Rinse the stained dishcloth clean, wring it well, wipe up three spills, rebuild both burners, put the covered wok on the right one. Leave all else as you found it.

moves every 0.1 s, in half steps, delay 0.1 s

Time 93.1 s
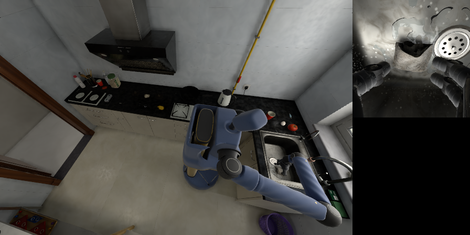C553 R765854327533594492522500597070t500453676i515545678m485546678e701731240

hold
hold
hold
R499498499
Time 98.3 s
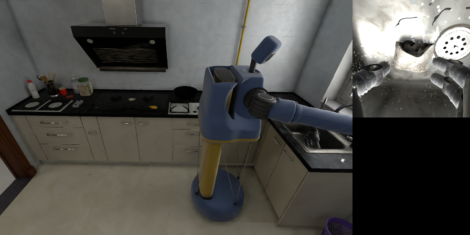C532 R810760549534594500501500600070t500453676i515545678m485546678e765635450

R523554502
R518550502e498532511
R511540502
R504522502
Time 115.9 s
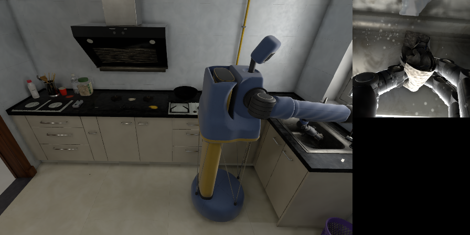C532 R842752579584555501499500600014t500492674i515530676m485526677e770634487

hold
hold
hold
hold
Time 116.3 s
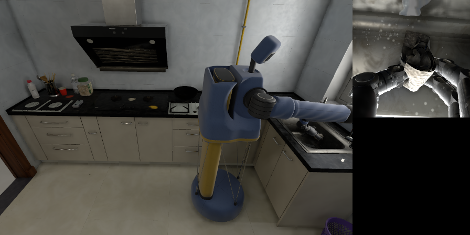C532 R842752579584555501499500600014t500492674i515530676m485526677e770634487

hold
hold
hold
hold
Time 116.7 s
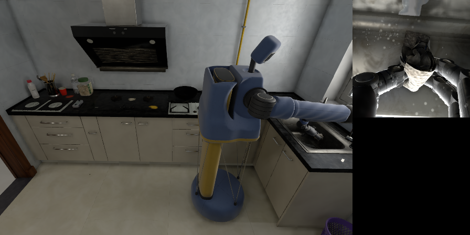C532 R842752579584555501499500600014t500492674i515530676m485526677e770634487

hold
hold
hold
hold
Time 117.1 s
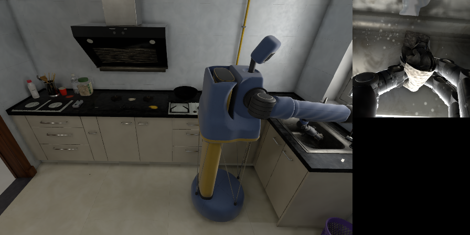C532 R842752579584555501499500600014t500492674i515530676m485526677e770634487

hold
hold
hold
hold
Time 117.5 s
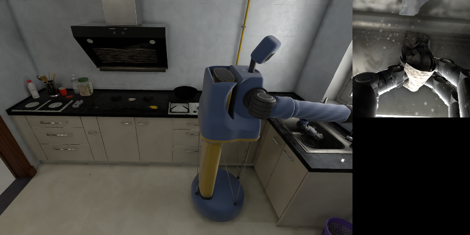C532 R842752579584555501499500600014t500492674i515530676m485526677e770634487

hold
hold
hold
hold
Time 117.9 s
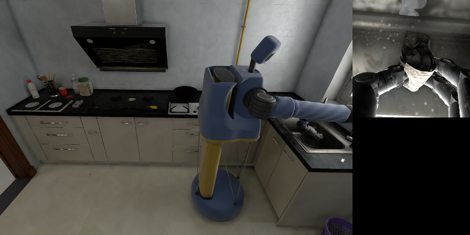C532 R842752579584555501499500600014t500492674i515530676m485526677e770634487

hold
hold
hold
hold
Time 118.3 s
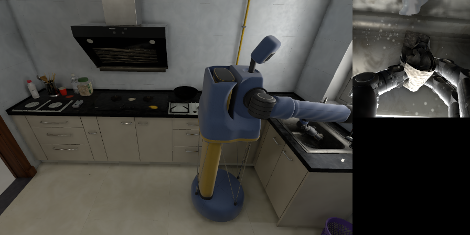C532 R842752579584555501499500600014t500492674i515530676m485526677e770634487

hold
hold
hold
hold
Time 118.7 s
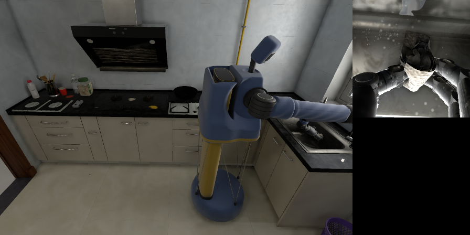C532 R842752579584555501499500600014t500492674i515530676m485526677e770634487

hold
hold
hold
hold
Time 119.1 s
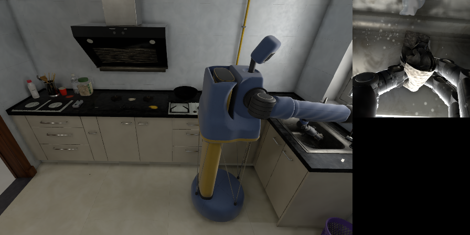C532 R842752579584555501499500600014t500492674i515530676m485526677e770634487

hold
hold
hold
hold
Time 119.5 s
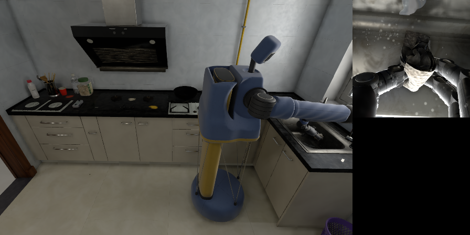C532 R842752579584555501499500600014t500492674i515530676m485526677e770634487

hold
hold
hold
hold
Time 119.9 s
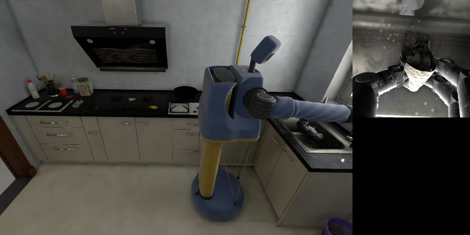C532 R842752579584555501499500600014t500492674i515530676m485526677e770634487

hold
hold
hold
hold
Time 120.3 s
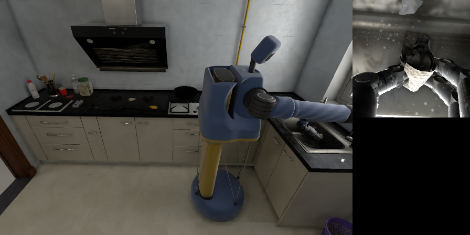C532 R842752579584555501499500600014t500492674i515530676m485526677e770634487

hold
hold
hold
hold
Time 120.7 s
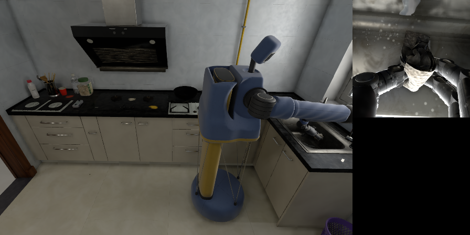C532 R842752579584555501499500600014t500492674i515530676m485526677e770634487

hold
hold
hold
hold
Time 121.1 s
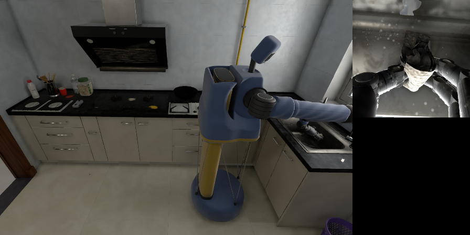C532 R842752579584555501499500600014t500492674i515530676m485526677e770634487

hold
hold
hold
hold
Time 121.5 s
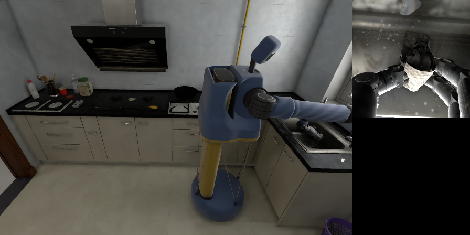C532 R842752579584555501499500600014t500492674i515530676m485526677e770634487

hold
hold
hold
hold
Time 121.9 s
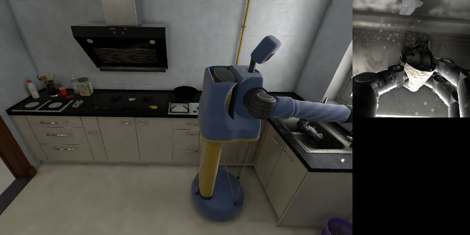C532 R842752579584555501499500600014t500492674i515530676m485526677e770634487

hold
hold
hold
hold
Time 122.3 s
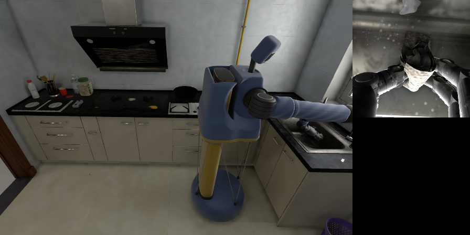C532 R842752579584555501499500600014t500492674i515530676m485526677e770634487

hold
hold
hold
hold
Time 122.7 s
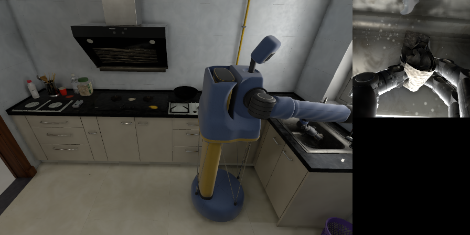C532 R842752579584555501499500600014t500492674i515530676m485526677e770634487

hold
hold
hold
hold
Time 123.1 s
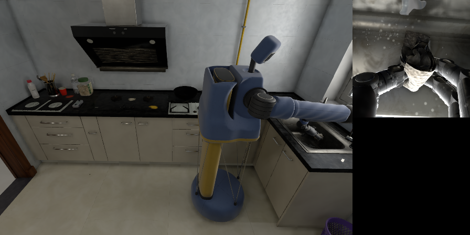C532 R842752579584555501499500600014t500492674i515530676m485526677e770634487

hold
hold
hold
hold
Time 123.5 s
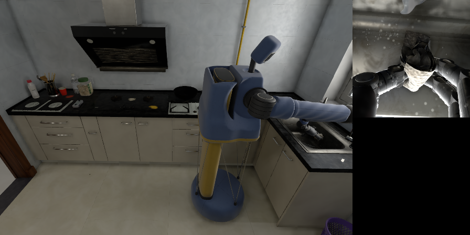C532 R842752579584555501499500600014t500492674i515530676m485526677e770634487

hold
hold
hold
hold
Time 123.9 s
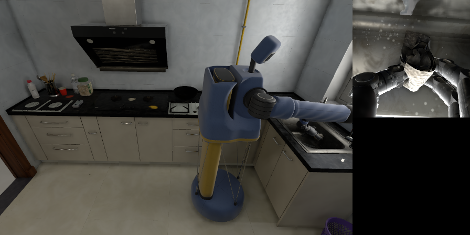C532 R842752579584555501499500600014t500492674i515530676m485526677e770634487

R496486498501504502500t500516493i500489498m500483496
R470472498501504504500t500512495i500492499m500486497
R437458499499504510500t500510496i500494499m500487497e500506478
R411444500498502516500t500510496i500494499m500488497e502500474
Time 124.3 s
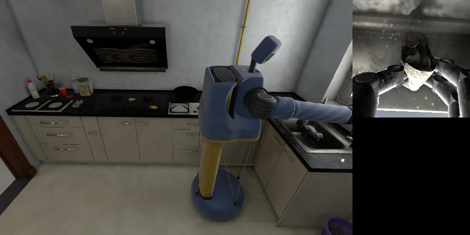C532 R838749578582557500500500600016t500491675i515531677m485527678e770635484

R407428497499502520500t500509497i500495499m500489497e504486473
R414420490501502526500t500508497i500496499e499468474
R427412484500502532500m500490497
R432410481499502534500t500507497
